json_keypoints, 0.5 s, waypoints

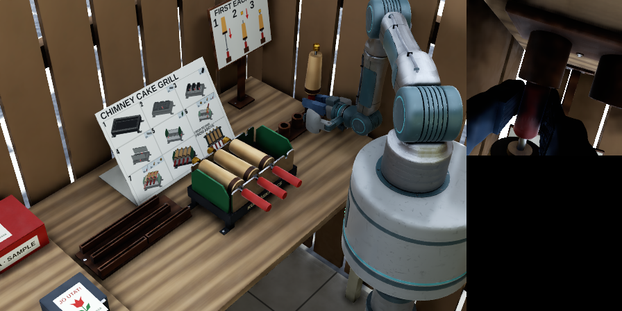R 434 -511 71, 89 -41 -23, 42 91 0, 22. Base. Camera -3 1202 1325, 29 -70 -65, -92 -38 0
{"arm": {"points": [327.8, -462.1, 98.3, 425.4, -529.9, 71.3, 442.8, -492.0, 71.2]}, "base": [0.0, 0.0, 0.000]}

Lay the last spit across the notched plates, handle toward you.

{"arm": {"points": [324.1, -456.5, 180.4, 428.2, -509.4, 151.0, 435.9, -491.0, 151.9]}}
